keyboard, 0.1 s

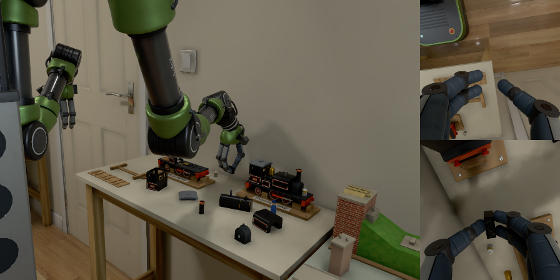R 86 385 1113, 0 100 0, -82 0 -58, 8, tips 0 -13 145, 12 12 147, -12 13 146. L -490 260 1156, 0 100 0, -58 0 81, 20, tips 0 19 146, 12 -18 147, -12 -18 147. Base. Camera 452, 1 25 97, 100 -4 0

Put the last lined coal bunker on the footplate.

R> a14 r10 w9 q1 x8
